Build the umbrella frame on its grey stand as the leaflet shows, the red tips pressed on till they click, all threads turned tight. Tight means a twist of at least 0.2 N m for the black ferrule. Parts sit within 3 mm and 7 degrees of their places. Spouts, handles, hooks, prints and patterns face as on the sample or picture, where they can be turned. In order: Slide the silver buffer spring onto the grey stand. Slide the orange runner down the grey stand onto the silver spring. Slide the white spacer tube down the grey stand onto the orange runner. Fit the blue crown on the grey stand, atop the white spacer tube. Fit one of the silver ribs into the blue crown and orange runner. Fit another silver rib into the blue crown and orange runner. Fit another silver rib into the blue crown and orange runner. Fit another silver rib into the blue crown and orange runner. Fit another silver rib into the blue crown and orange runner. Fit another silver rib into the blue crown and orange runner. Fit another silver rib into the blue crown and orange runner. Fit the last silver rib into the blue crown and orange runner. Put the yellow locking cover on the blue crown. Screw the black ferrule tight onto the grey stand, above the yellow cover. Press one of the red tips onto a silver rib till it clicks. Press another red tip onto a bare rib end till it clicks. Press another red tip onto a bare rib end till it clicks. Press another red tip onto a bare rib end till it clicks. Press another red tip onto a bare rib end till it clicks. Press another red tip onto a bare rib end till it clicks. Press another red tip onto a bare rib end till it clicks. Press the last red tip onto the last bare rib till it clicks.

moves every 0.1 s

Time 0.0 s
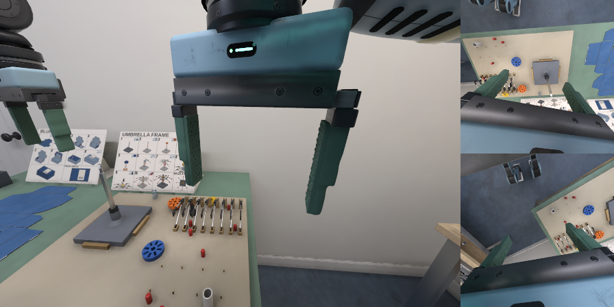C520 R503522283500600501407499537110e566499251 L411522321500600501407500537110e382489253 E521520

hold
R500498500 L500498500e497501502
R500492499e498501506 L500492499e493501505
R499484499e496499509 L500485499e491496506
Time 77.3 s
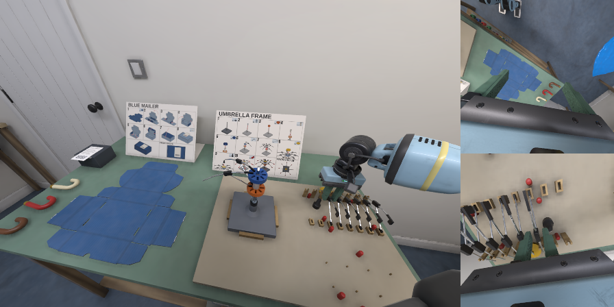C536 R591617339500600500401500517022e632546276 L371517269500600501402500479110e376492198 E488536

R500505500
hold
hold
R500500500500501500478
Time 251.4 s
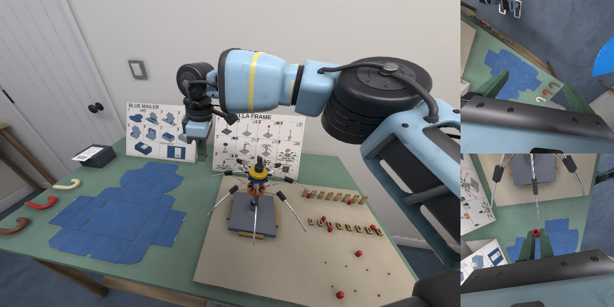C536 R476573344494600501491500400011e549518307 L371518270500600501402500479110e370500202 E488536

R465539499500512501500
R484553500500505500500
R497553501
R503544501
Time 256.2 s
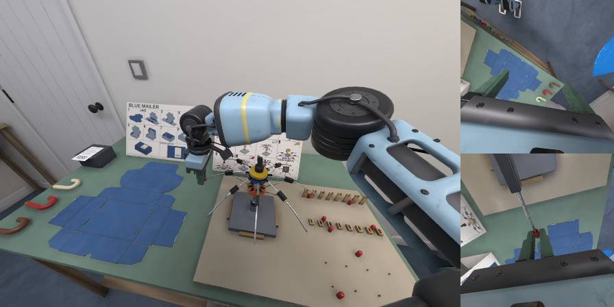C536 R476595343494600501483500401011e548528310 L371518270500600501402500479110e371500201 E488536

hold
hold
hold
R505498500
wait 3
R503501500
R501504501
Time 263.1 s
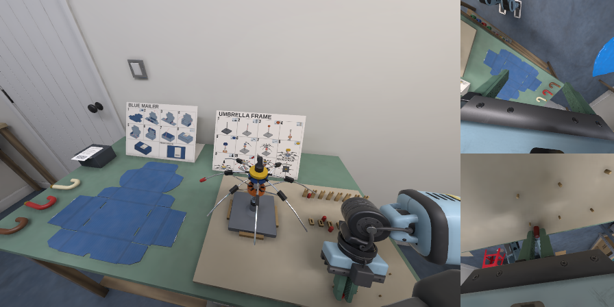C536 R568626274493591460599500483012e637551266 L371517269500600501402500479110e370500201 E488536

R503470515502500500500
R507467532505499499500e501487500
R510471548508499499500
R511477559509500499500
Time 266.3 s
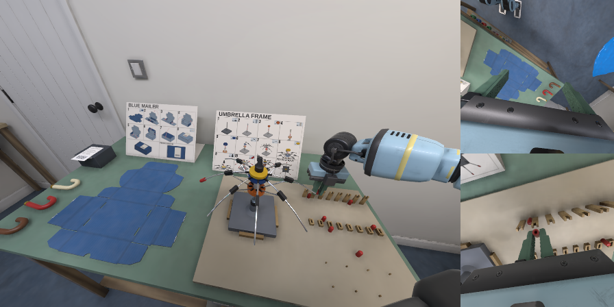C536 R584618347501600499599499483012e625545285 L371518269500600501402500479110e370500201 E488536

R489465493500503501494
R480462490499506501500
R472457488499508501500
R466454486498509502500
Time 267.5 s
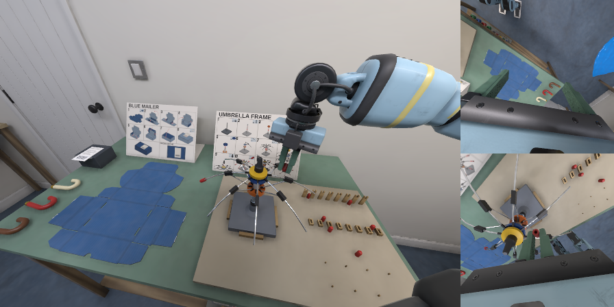C536 R537570329492600494584503445011e608525296 L371518270500600501402500479110e370500202 E488536

R442499476498511501500
R442500476498511501500
R443501476497510502500
R443501477497510502500e457490512
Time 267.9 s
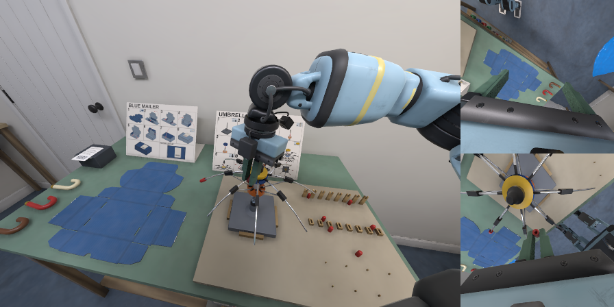C536 R511570318490599492574502432011e591520304 L371518270500600501402500479110e370500202 E488536

R443500477497511502500e454488509
R443501478497511501500
R445510478498510501500
R452523481498508501500
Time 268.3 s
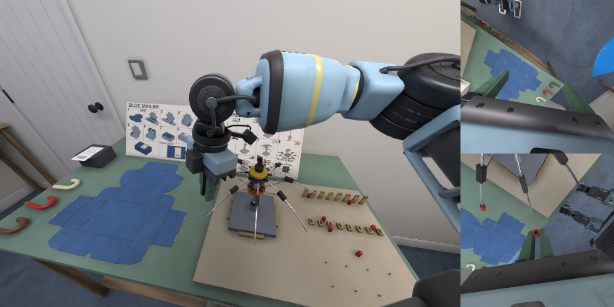C536 R483573307486599490561500421011e569516307 L371518269500600501402500479110e371500202 E488536

R469539488498506501500
R487552495
R498553499
R503544501500500501500
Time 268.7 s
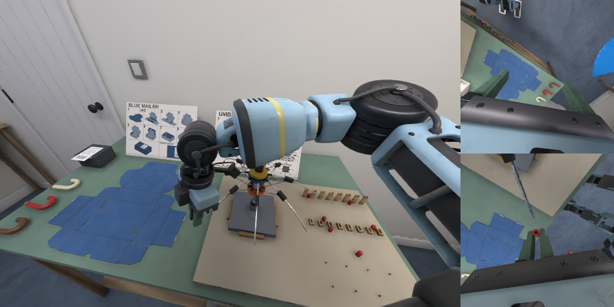C536 R477594304485598489558499418011e561525310 L371518269500600501402500479110e370500201 E488536

R506527504
R509512506
R507503504
hold
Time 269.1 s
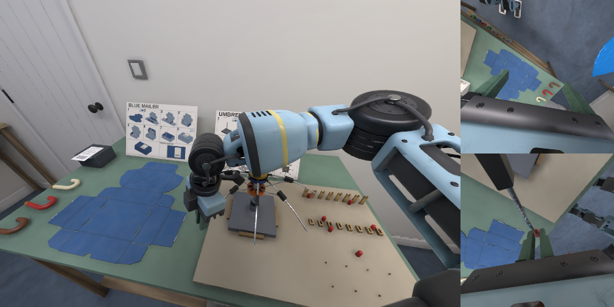C536 R480599306485598489558500418011e563529311 L371518269500600501402500479110e370500201 E488536

hold
hold
hold
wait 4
R502496501501500500500
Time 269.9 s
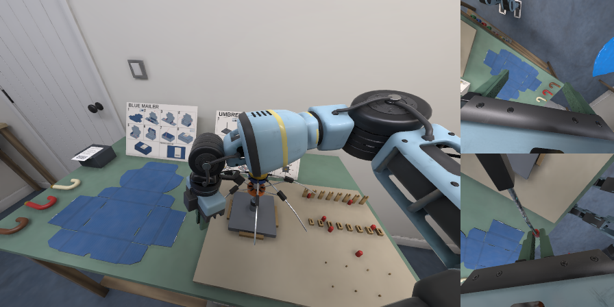C536 R480599306485598489558500418011e563529311 L371518269500600501402500479110e370500201 E488536

R503491501
R504491502
R505494503
R505496504
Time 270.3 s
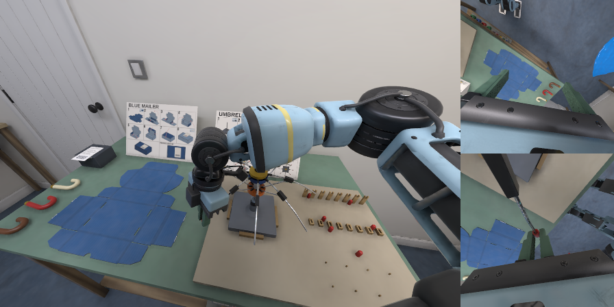C536 R482596307485598490558500418011e565528311 L371518269500600501402500479110e370500202 E488536

R505495504
R507495505501500499500
R508494506
hold
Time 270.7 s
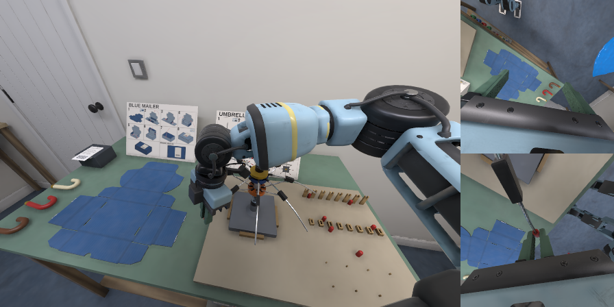C536 R483594308485598489558500419011e567527311 L371518269500600501402500479110e371500202 E488536

hold
hold
R505496505
R506496506
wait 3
R504498504
R502500503
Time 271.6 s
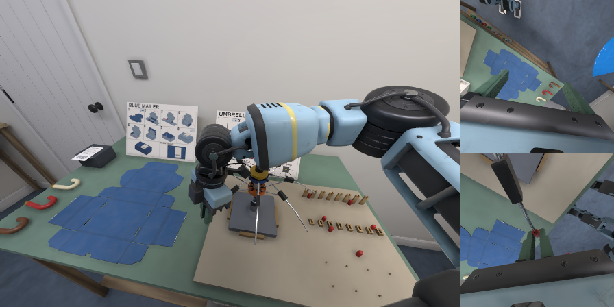C536 R483595308485598489558500419011e568527311 L371518269500600501402500479110e371500202 E488536

R501502502
R500503501
R499503500
hold
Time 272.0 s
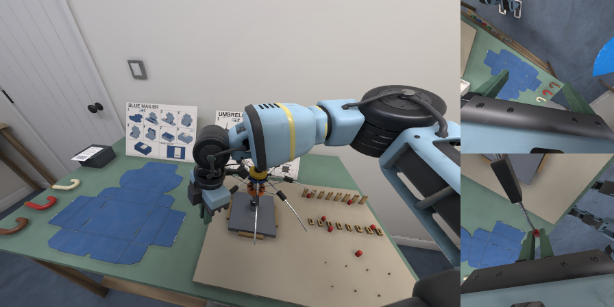C536 R483595308485598490558500418011e566527311 L371518269500600501402500479110e370500202 E488536

hold
R499502500500500500518
R499501500
hold
hold
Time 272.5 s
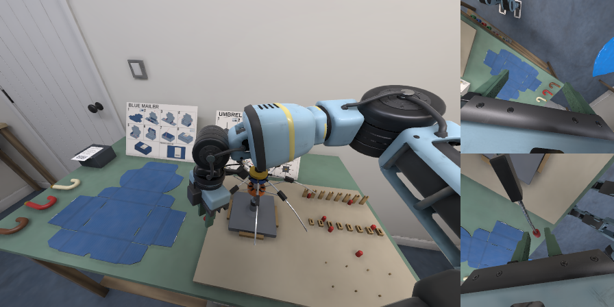C536 R483595308486598490558500418029e566527311 L371518269500600501402500479110e370500201 E488536

hold
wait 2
R503483501
R510467501e513482495
R529470494500502499500e529480491
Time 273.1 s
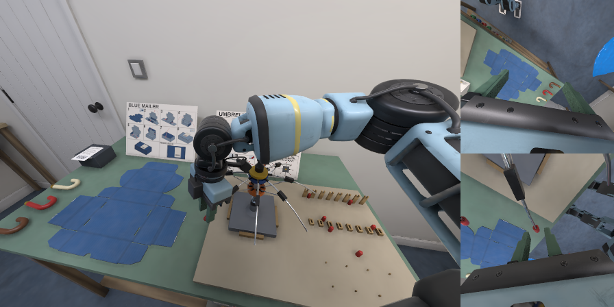C536 R485588308485598490558500418029e569524310 L371518270500600501402500479110e370500201 E488536

R548483485501503498500
R559491479501503497500
R561491479501504497500
R561495479501504497500
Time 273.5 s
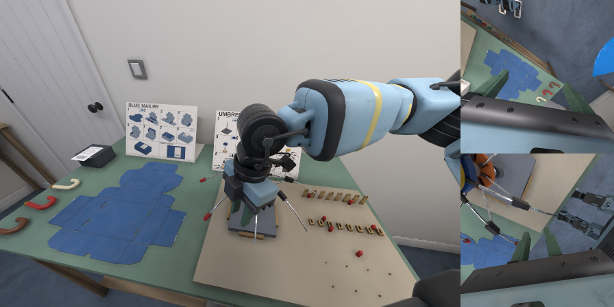C536 R504582301488599492554500416029e590519303 L371517269500600501402500479110e370500201 E488536

R562498481501504497500
R563503484501504497500e558510468
R564508487501504497493e557514462
R563514492501504497500
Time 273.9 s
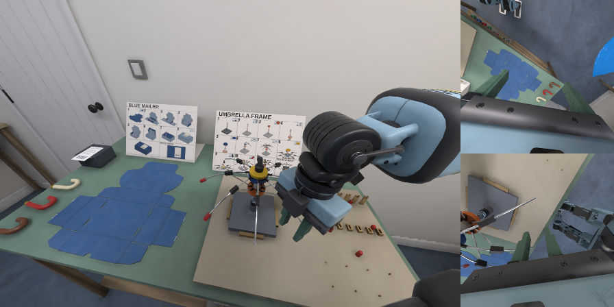C536 R535583293491599495548500412023e616523289 L371518269500600501402500479110e370500201 E488536

R561519497501504497500
R559525502501504497500
R558529505501504497500
R557533507501504497500
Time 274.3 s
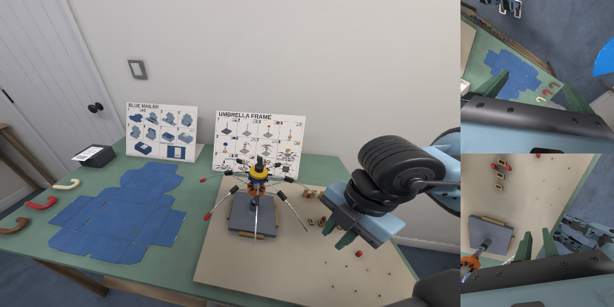C536 R558592292494600497543500410022e636539268 L371518270500600501402500479110e370500201 E488536

R555534510501503497500
R555534511501503497500
R554534511502504497500
R548532509502504497500e507517463
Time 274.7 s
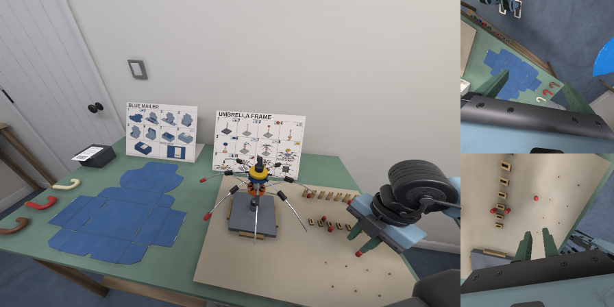C536 R585608297497600499537500407022e644550247 L371518269500600501402500479110e370500201 E488536

R539529507501503497500e504513475
R523523505
R510517502
R503509501
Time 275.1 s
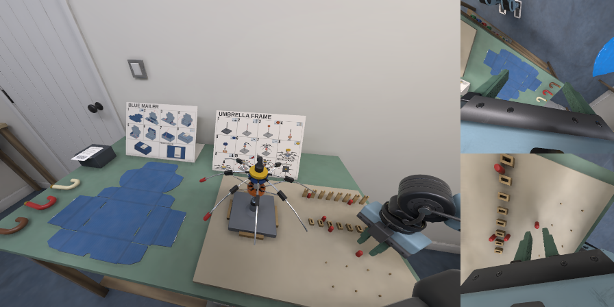C536 R596618298500600500535500406022e645553240 L371517269500600501402500479110e370500201 E488536

hold
R500500501501500500500
hold
hold
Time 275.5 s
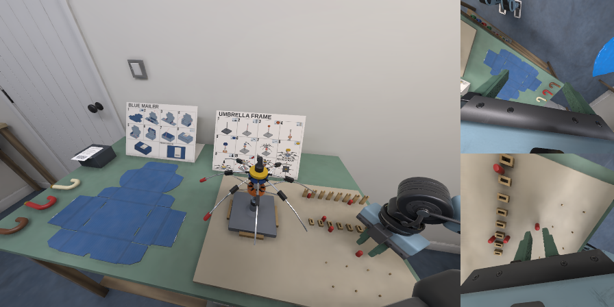C536 R596619298500600500535500406022e645553240 L371517269500600501402500479110e370500201 E488536

R499511500
R498521500
R498519500
R499511500500501500500
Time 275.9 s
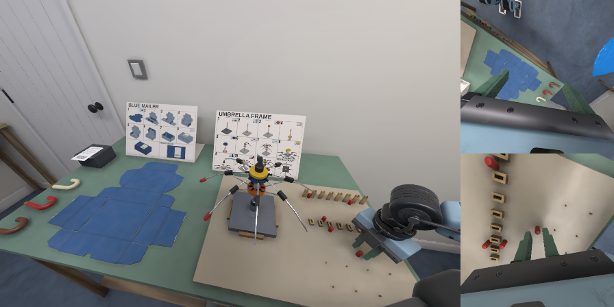C536 R596625298500600500535500406022e645553242 L371517269500600501402500479110e370500201 E488536

R500507500
R500505500
hold
R500501500
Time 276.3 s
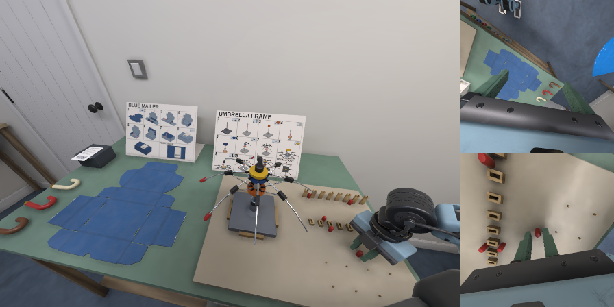C536 R596627298500600500534500406022e645552243 L371517269500600501402500479110e370500201 E488536

R500500500500500500497
R500500500
R500500500500500500497
hold
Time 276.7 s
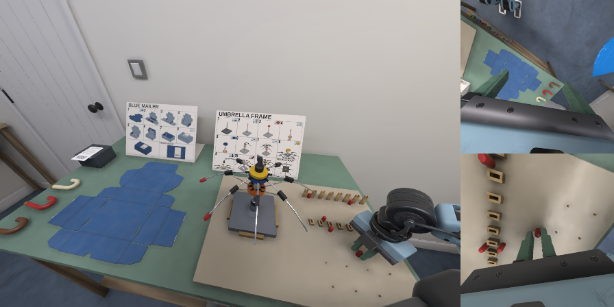C536 R596627298500600500534500406016e645552243 L371517269500600501402500479110e370500201 E488536

R500500500500500500497
hold
R500500500500500500497
hold
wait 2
